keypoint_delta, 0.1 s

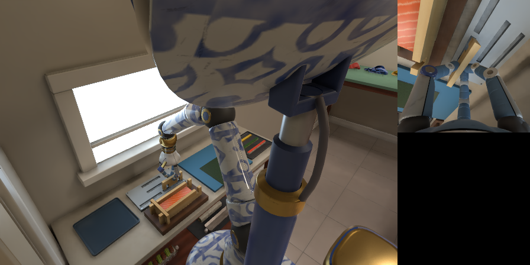R -134 729 778, -1 100 0, -68 -1 73, 6, tips 0 -18 147, 7 5 145, -5 4 146. Base. Camera 798, -1 54 84, 100 1 0

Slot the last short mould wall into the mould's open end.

R506467496494500503506501497t500511494i489492492m512492492 B500500500
